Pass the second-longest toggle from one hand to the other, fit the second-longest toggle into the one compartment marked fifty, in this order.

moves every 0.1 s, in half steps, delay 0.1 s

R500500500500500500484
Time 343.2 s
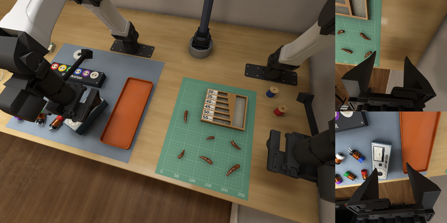C564 R434621322502600503596499472075 L576622281500600503596501472075

R516500500498500501500
R546498498491500504484
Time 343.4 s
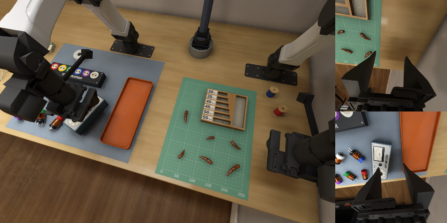C564 R435621321501600503596499472059 L576622281500600503596501472075

R583496498483502508500
R617492497477500508484
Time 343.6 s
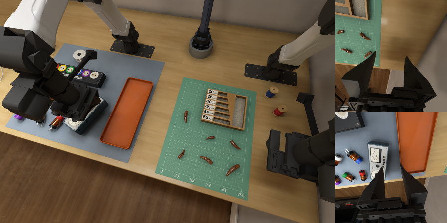C564 R441621321500600499596500471044 L576622281500600503596501472075

R636492496475500510500
R642494497473502509500
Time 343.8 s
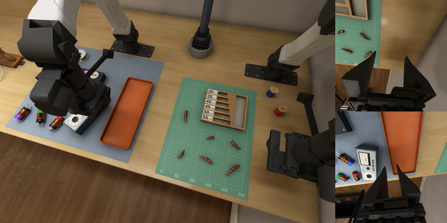C564 R454621320498600491596500472028 L576622281500600503596501472075

R643500500473504509500
R639504501473504509500
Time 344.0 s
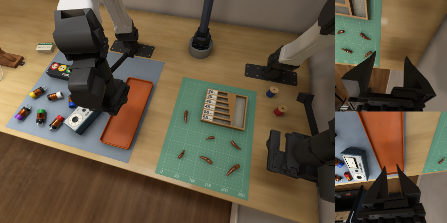C564 R467621320495598482596500471028 L576622281500600503596501472075

R637514500475502510500
R639524499476502510500
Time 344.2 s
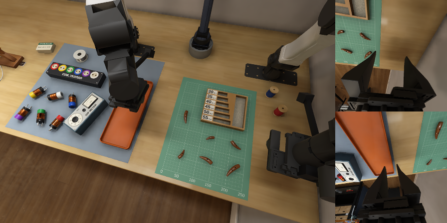C564 R480622320492596475596500470028 L576622281500600503596501472075

R638530496476502510500
R635534491475502510500
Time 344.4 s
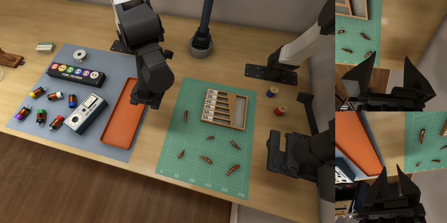C564 R493624319490594467595500470028 L576622281500600503596501472075

R620546493477502508500
R598560498481502509500
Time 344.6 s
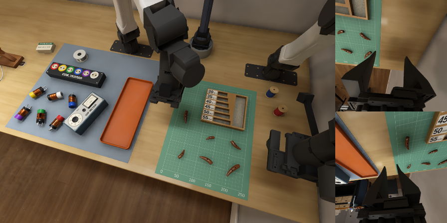C564 R504628319487591460595500469028 L576622281500600503596501472075

R566562500484500506500
R539558502488500505500
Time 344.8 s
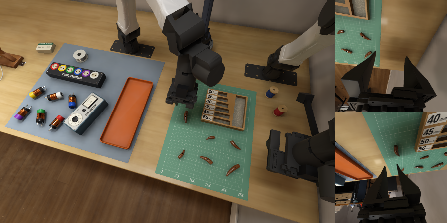C564 R510632319485589457595501469028 L576622281500600503596501472075

R515544504493500504500
hold
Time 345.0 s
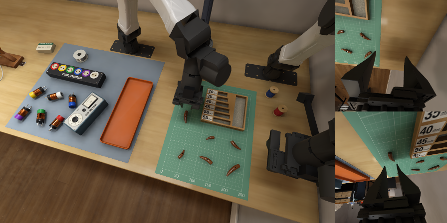C564 R513636319485587453595499469028 L576622281500600503596501472075

R499518504
hold
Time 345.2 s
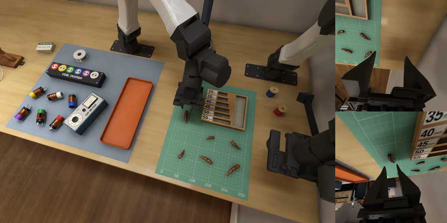C564 R513637319485586452595499469028 L576622281500600503596501472075

R499514504501500504496
R497520503501502504500
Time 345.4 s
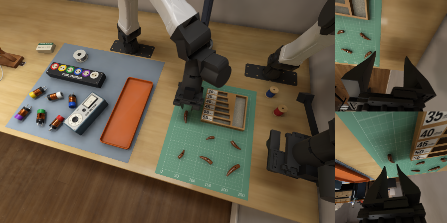C564 R513637319485586452595500469024 L576622281500600503596501472075

R495528503501504502500
R495538503500506500500
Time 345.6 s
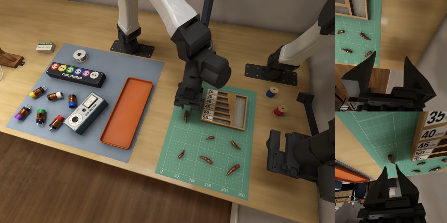C564 R513638319484587452595500468024 L576622281500600503596501472075

R495548503500506500500
R495548503500506500500
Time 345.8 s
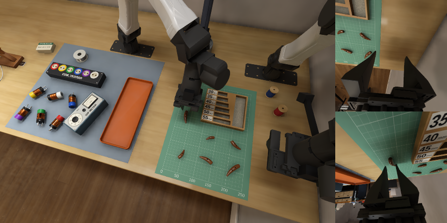C564 R513641319484586452594499467024 L576622281500600503596501472075

R495538503500506500500
R496524501
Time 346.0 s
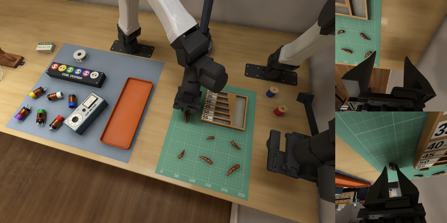C564 R513645319484587453594499465024 L576622281500600503596501472075

hold
R496514501501502502500
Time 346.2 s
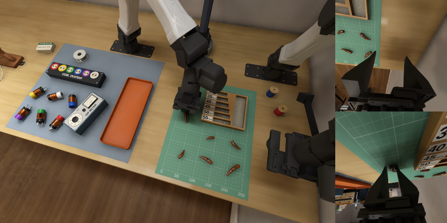C564 R513645319484587453594498465024 L576622281500600503596501472075

hold
R496514501501502502496
R498510501
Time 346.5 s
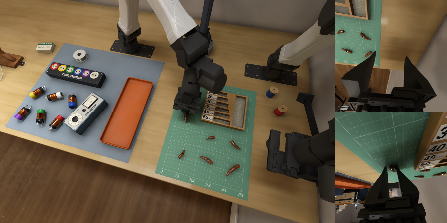C564 R513645319484587452594498465022 L576622281500600503596501472075

R497504503501500502496
R495502503
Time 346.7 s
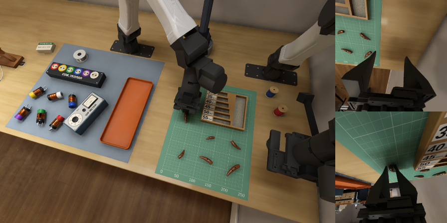C564 R513645319484587452594498466016 L576622281500600503596501472075

R496502501502500501496
hold
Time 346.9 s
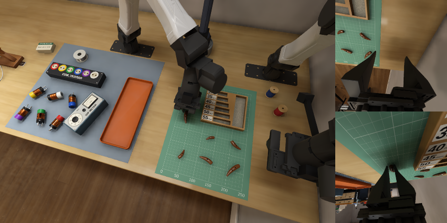C564 R513645319484587453594498465012 L576622281500600503596501472075

R499502504501500502497
hold
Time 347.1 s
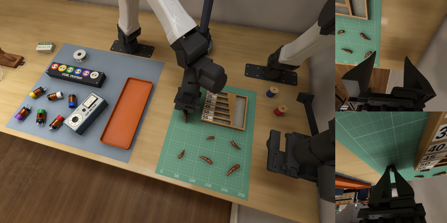C564 R513645319484587453594498466012 L576622281500600503596501472075

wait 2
R500490500500500500497 L479496509498486506460
R501480498498498499500 L457492519498470514460
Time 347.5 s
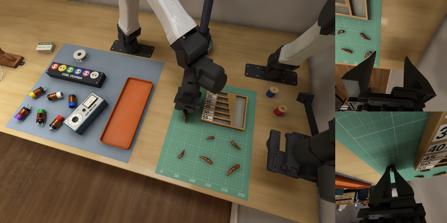C564 R513645319484587453594498465011 L575622281500600503596501472075

R504476501496486505500 L434486530501452521460
R508470502493472511500 L419480538503440526479
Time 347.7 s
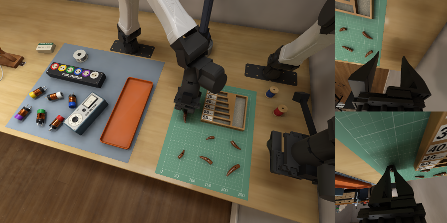C564 R513644320484587453594499466011 L571622283495600502599505484038

R506464500488458515500 L410478542507434527500
R507460498485450517500 L412478542511434528500
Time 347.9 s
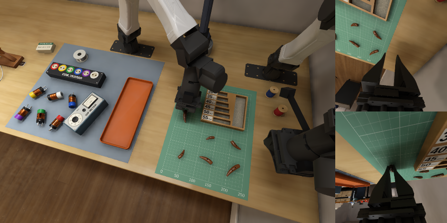C564 R513643320485586451597503476011 L563621286487599502599513505028

R502462499486448519500 L416480541518436526500
R501466498488446522500 L418482542522438525500
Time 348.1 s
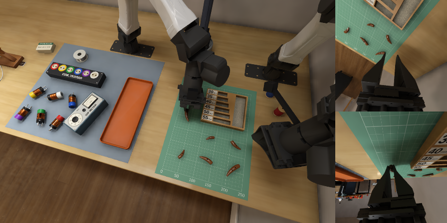C564 R514639320489583445599507492011 L556619290478597503594521526028

R501470502488446520500 L418484544529442522500
R503472505489444518500 L415488545533444522500
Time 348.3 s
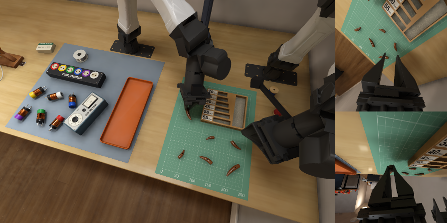C564 R514637319494580441599514509011 L548618293470595506585524546028

R505470505489444518500 L415490547538446519500
R506468502486444519500 L416492550541448515500
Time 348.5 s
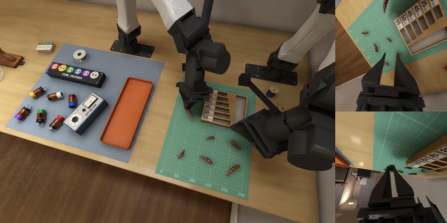C564 R514635320499578438595521525011 L541617297463592510574523563028

R504468499486444519500 L417494554544452512500
R500470500487446517500 L422498557548456507500
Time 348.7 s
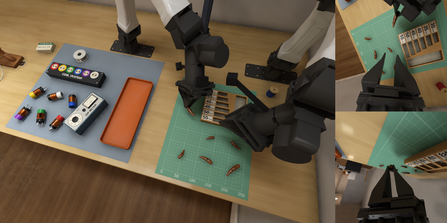C564 R514632319505576435587528540011 L533617301457589516561516577028

R495474496489452516500 L435510557547462502500
R493478496490460514500 L448520552544470498500
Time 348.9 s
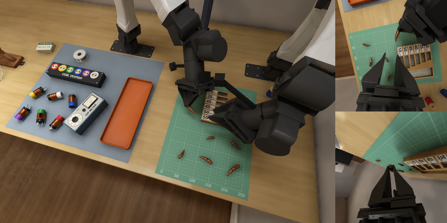C564 R513630319511574434578535552011 L526618306453585524550504587028

R493482496493470511500 L466522542530484496500
R493488496494478507500 L479518532518498497500
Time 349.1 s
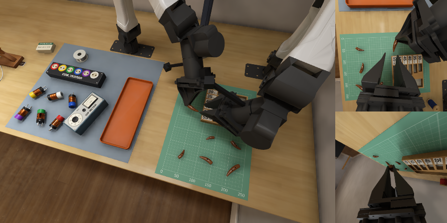C564 R513628319516573434569540560011 L522619311451582530542492590028

L489516518
L495514511
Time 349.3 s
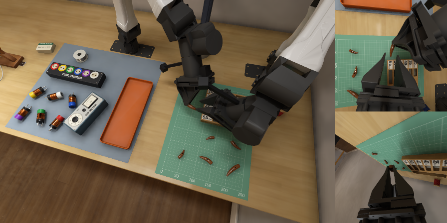C564 R513628319518573434564542564011 L521620313452581533542489590028

hold
hold
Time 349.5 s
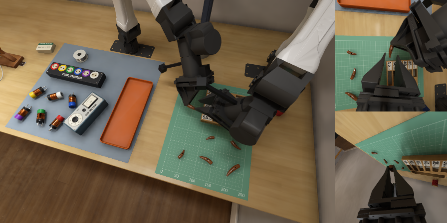C564 R512628319518573434564542564011 L520621313452581533542488590028

L496518507504500499496
L493528511506500500500
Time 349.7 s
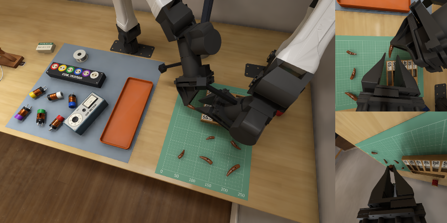C564 R512628319518573434564542564011 L520621313452581533542488590024

L486540515508502500500
L481542516508502502500
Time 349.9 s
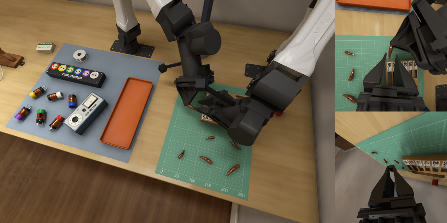C564 R512628319518573434564542564011 L520623314452581534542487590024

L482536514506502502500
L487524511
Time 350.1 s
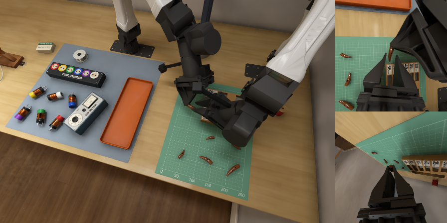C564 R512628319518573434564542564011 L518627315452580536543486589024

L490514508
hold
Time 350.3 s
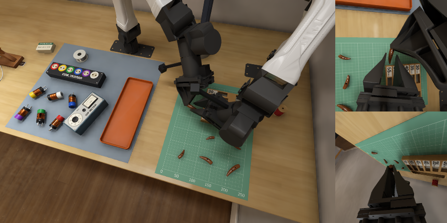C564 R512628319518573434564542564011 L517628315452580536544487589024

hold
hold
L499504504502500501496
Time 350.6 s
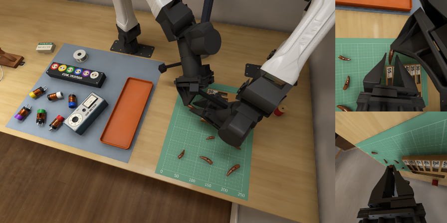C564 R512628319518573434564542564011 L517628315452580536544487589024

L500500500
L499498502500500500496
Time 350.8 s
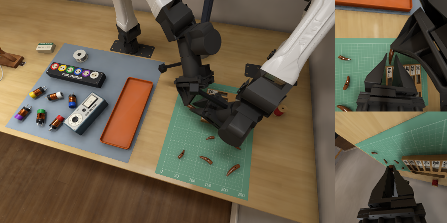C564 R512628319518573434564542564011 L517628315452580535543487589020

hold
L500498500500500500496
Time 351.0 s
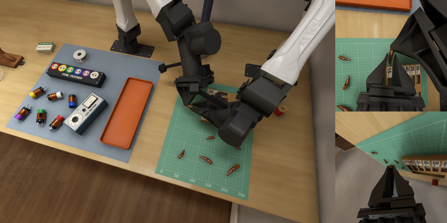C564 R512628319518573434564542564011 L517628315452580536544487589017

hold
L499498502500500500497
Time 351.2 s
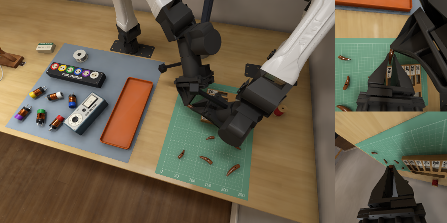C564 R512628319518573434564542564011 L517628315452580535543487589013

hold
L499498502500500500497
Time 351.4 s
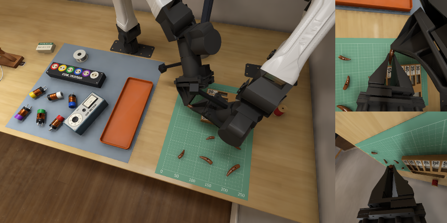C564 R512628319518573434564542564011 L517628315452580535543487589011

hold
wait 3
R496494499499498498517
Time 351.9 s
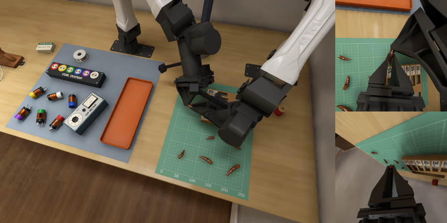C564 R512628319518573434564542564011 L517628315452580535544487589011

hold
R499494498
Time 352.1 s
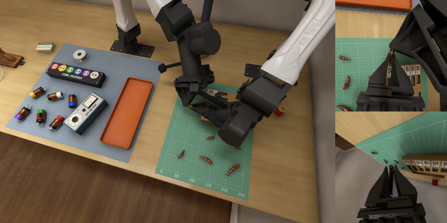C564 R512628319519573434564542565028 L517628315452580535543487589011

hold
R495488505 L513498499501500498500
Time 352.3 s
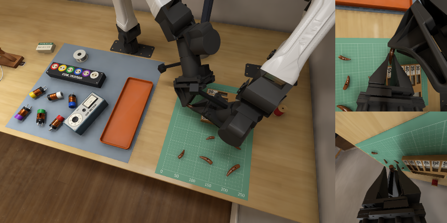C564 R512628319519573434564542565028 L517628315452580535543487589010

R484476514 L534500497499498496500
R464468525 L559500495495492486500
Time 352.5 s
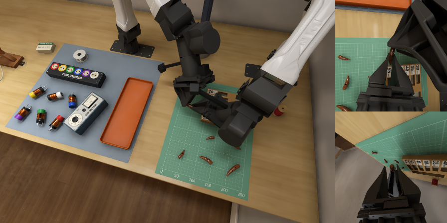C564 R512627319519572434564542564028 L518628315452580536543486589010

R439466535 L581502493493482473500
R417470539 L591504492492476462500
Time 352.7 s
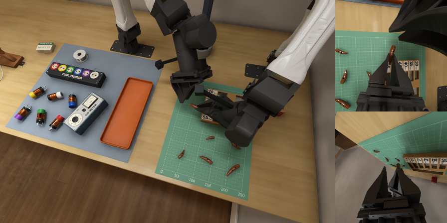C564 R507623322520572433564542564028 L526629314457585532538485591010

R407478537 L595508495493474459500
R411486532 L588516497494476461500
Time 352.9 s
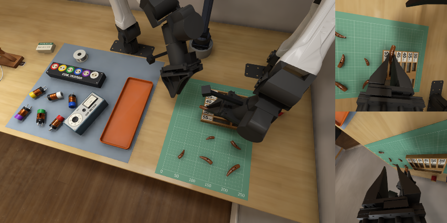C564 R499620325520571433564542564028 L534629313466590526528483594010

R418494527 L579524501495480465500
R432498523 L557530503495484472500
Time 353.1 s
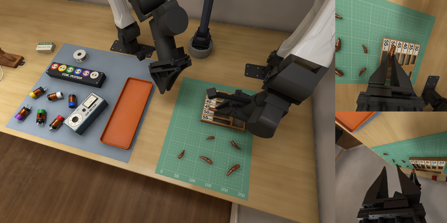C564 R491618327520571433564542564028 L541632313475594522520482596010

R448500517 L531532507498490477500
R465502513 L515526506498494485500
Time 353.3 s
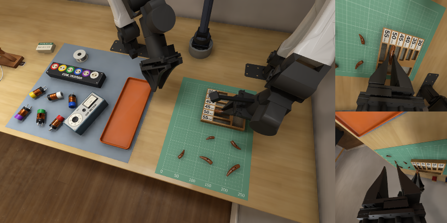C564 R487618328520571433564542564028 L544635313481596521516482597010

L505516504
hold
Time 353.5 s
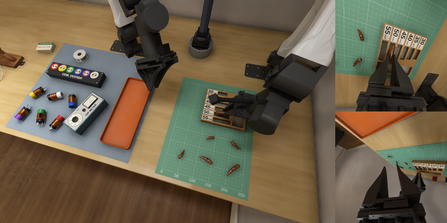C564 R485618328520571433564542564028 L545636313483597520514482597010

L499506504501500498500
hold
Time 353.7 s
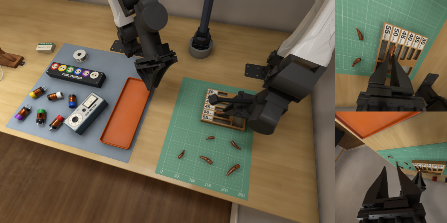C564 R485618328520571433564542564028 L545636314483597520514482597010

hold
L499510502
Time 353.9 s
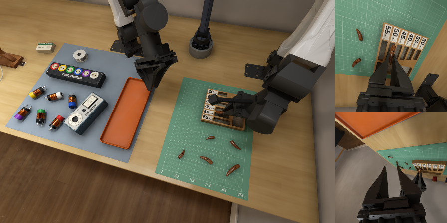C564 R485618328520571433564542564028 L545636314484597520514482597010

L497514503502500501500
L496520505501502502500
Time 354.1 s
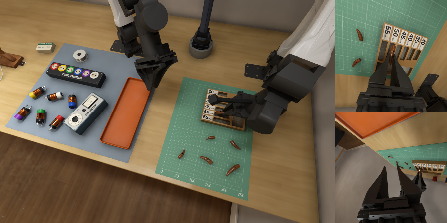C564 R485618328520571433564542564028 L544637314483597520514482597010

L495524509501504502500
L497524510
